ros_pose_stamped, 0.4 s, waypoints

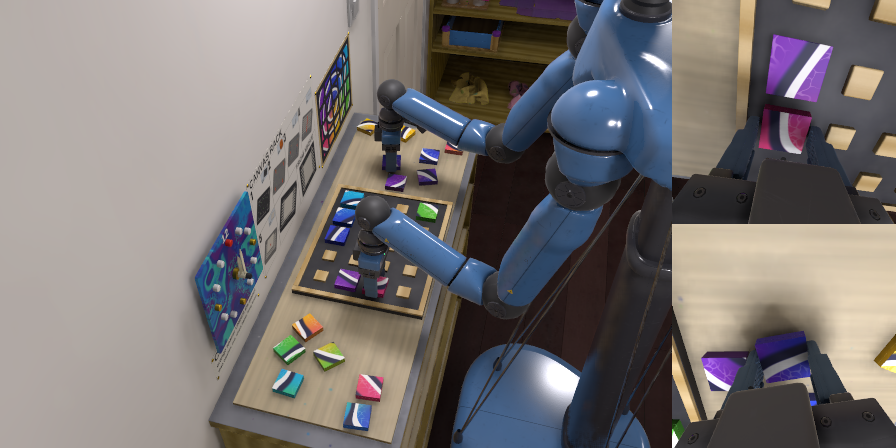R 534 -344 34, 0 0 -100, 22 -98 0, 50. L 461 102 44, 0 0 -100, 0 -100 0, 56. Base. Camera 162 1114 1299, 25 -66 -71, -95 -30 -6
right_pose: {position: {x: 0.5342, y: -0.3438, z: 0.0343}, orientation: {x: 0.994, y: 0.110, z: 0.002, w: 0.002}}
right_gripper: {position: 0.0505}
left_pose: {position: {x: 0.4605, y: 0.1019, z: 0.0438}, orientation: {x: -1.000, y: 0.000, z: 0.002, w: 0.000}}
left_gripper: {position: 0.0565}
base: {forward: 0.0000, left: 0.0000, turn_left: 0.000}

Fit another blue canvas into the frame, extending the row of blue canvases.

right_pose: {position: {x: 0.5408, y: -0.3058, z: 0.0572}, orientation: {x: 0.995, y: 0.104, z: 0.001, w: 0.001}}
right_gripper: {position: 0.0446}
left_pose: {position: {x: 0.4552, y: 0.1352, z: 0.0578}, orientation: {x: -1.000, y: -0.005, z: 0.001, w: 0.000}}
left_gripper: {position: 0.0605}
base: {forward: 0.0000, left: -0.0001, turn_left: 0.000}
